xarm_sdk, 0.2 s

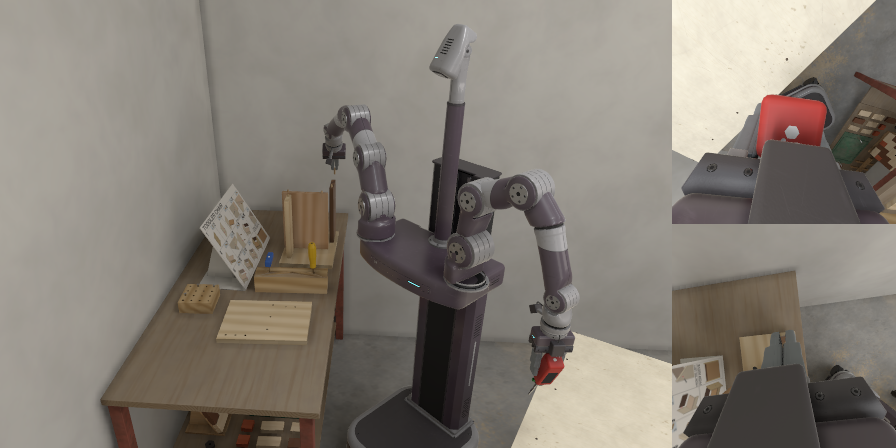R -186 -691 1104, -34 -37 -87, -74 68 0, 6. L 89 479 943, 0 0 -100, 77 -64 0, 46. Base. Camera 1192 934 1908, -58 -68 -45, -76 65 0
right.set_servo_cartesian([-185.7, -691.2, 1103.8, -179.9, -30.1, -132.8])
right.set_gripper_position(55)
left.set_servo_cartesian([88.7, 479.4, 943.3, 179.8, -0.2, 50.4])
left.set_gripper_position(414)
base.move(0.0, 0.0, 0.0)

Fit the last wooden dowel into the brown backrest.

right.set_servo_cartesian([-179.1, -688.3, 1099.1, -179.9, -30.1, -132.8])
right.set_gripper_position(0)
left.set_servo_cartesian([89.0, 479.5, 944.2, 179.9, -0.2, 50.4])
left.set_gripper_position(324)
